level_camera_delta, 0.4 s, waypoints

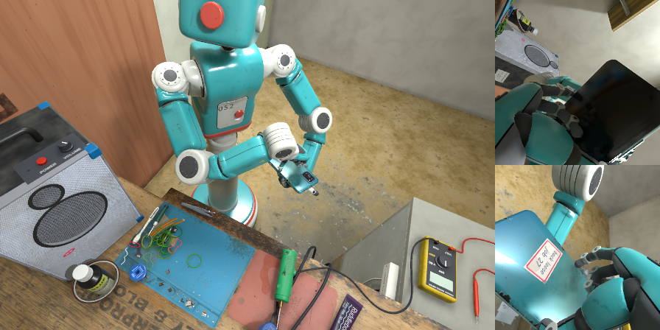R 153 536 390, 0 100 -5, 82 2 57, 39, tips 11 -5 79, 14 60 80, 4 29 49, -7 26 44, -14 26 40. L 163 553 375, 3 -100 -7, 84 -1 54, 48, tips 10 10 79, 14 -72 81, 4 -25 70, -7 -26 70, -18 -62 71. Camera 651, 6 81 58, 100 -7 0

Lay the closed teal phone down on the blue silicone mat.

R500500500500500500511t499495501i501504502m500500501r500499500l500500500 L500500500500500500485t500498501i500504501m500500499r500499501l501500500
